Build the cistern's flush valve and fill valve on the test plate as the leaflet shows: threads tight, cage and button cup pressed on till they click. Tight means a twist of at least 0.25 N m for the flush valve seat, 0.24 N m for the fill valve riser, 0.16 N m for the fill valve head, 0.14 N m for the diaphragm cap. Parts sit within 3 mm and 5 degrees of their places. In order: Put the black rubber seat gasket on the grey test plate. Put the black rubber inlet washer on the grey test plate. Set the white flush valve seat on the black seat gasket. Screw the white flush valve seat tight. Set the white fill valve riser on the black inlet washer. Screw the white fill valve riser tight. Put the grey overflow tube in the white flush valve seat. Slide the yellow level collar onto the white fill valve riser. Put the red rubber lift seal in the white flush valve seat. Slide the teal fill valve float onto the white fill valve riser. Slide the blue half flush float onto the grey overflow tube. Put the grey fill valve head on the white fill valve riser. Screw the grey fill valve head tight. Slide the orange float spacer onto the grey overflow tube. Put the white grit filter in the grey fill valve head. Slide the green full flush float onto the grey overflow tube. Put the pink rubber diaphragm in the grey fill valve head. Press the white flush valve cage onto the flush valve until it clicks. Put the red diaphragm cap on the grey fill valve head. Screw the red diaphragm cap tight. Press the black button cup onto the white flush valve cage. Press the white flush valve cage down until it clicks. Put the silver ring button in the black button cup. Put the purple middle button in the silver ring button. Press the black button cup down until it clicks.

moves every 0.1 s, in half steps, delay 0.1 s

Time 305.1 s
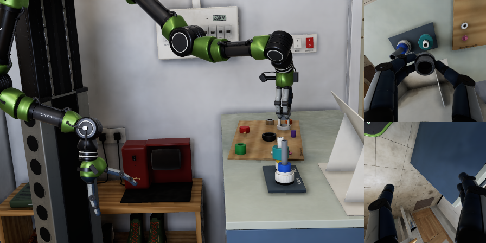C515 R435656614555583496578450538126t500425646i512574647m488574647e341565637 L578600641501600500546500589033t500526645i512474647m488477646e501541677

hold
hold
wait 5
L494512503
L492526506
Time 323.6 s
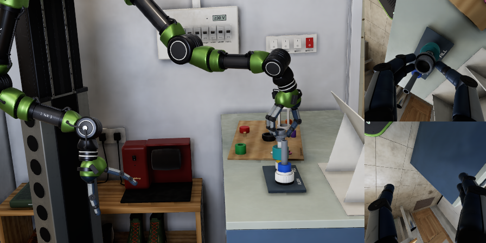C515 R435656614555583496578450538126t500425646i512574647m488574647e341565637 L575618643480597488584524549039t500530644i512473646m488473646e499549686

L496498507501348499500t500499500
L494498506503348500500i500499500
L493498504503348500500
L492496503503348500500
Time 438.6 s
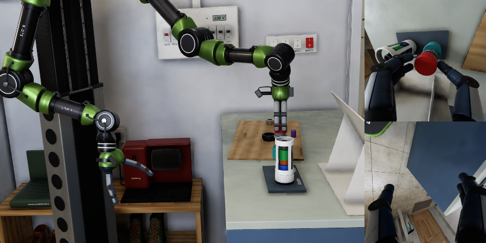C515 R447656634555583496578450538126t500425646i512574647m488574647e353565657 L575613642500597476501524597047t500533645i512468646m488468646e509543695

L494498503501350501500t500500501
L494498503501348501500
L493498501500348503500
L493498501500348503500
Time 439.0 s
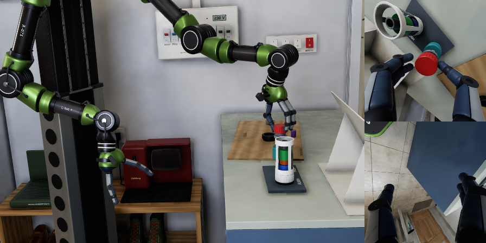C515 R447656634555583496578450538126t500425646i512574647m488574647e353565657 L575613642518597483430524567048t500534646i512468646m488468646e511541694

L494498500500348503500
L496498501500348503500
L497498500499348504500
L496498499497350503500
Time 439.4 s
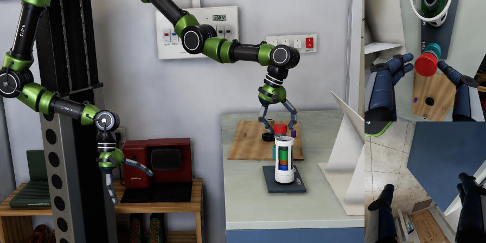C515 R447656634555583496578450538126t500425646i512574647m488574647e353565657 L575613642524597501403524495048t500534646i512468646m488468646e511542696

L497496497497362503500
L496498499497380503500
L497498500499418501500
L497498500499454501500
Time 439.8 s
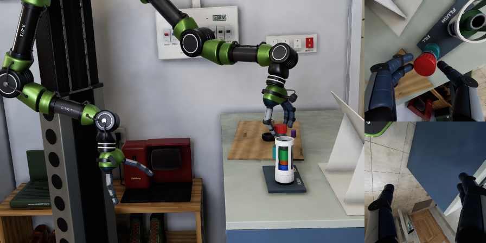C515 R447656634555583496578450538126t500425646i512574647m488574647e353565657 L574613642517597515430523433048t500533646i512468646m488468646e510545698

hold
hold
hold
hold
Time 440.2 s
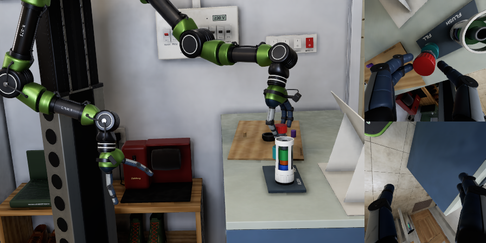C515 R447656634555583496578450538126t500425646i512574647m488574647e353565657 L574613642516598516433522429048t500533646i512468646m488468646e509546698

L497498503t500495499i500504500m500504500
L497498506501502499500t500494499i500505500m500505500
hold
Lt500495500i500505500m500505500
L497498503500502500500t500501500i500505500m500505500
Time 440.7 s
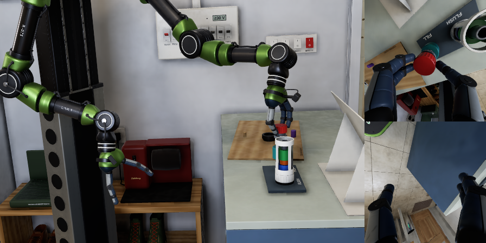C515 R447656634555583496578450538126t500425646i512574647m488574647e353565657 L574613642516597516433523430039t500529645i512473646m488473647e509546699

L497498503500504500500m500499500
L497500503500510500500t500495499i500502499m500503499
L497500503500520500500t500489497i500505498m500506498
L497498503500546500500m500507498
L497498503500576500500t500491498i500506499
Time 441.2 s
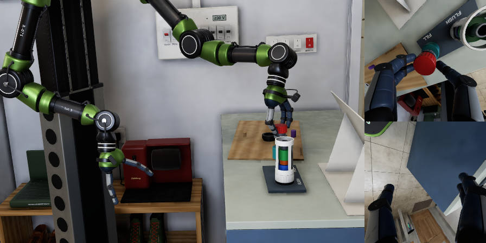C515 R447656634555583496578450538126t500425646i512574647m488574647e353565657 L574613642517597515428523434037t500528645i512474646m488474646e509546698

L497498506500606500500
L499498507500630500500t500491498i500507499m500507499
L499498507500644500500t500489497i500508498m500508498
L499498507501650501500t500487497i500508498m500509498
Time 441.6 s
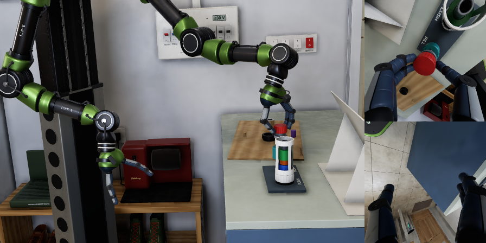C515 R447656634555583496578450538126t500425646i512574647m488574647e353565657 L574613642523597503404523483036t500528645i512475646m488474646e511543697

L499498507503652500500i500508498
L501498507503654500500
L501498507503654500500
L503498506503654500500
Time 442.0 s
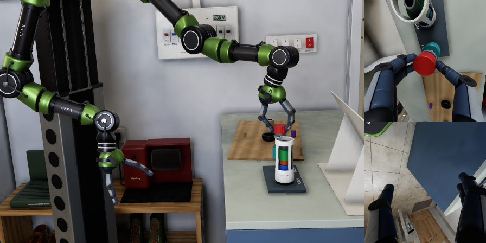C515 R447656634555583496578450538126t500425646i512574647m488574647e353565657 L574614643519597485423524559036t500528645i512475646m488475646e511542695

L504498504503654500500
L504498504501656499500
L506498503501656499500
L504498501501656499500
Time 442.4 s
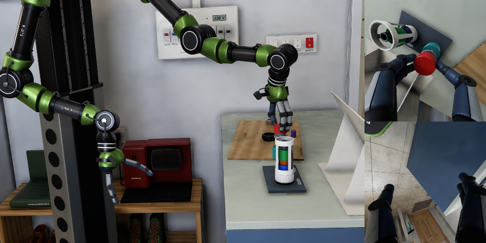C515 R447656634555583496578450538126t500425646i512574647m488574647e353565657 L574614643501597477491523597036t500528645i512475646m488475646e509543695

L504498501501656496500
L503498500501654496500
L504498499500654497500
L503498497500654497500
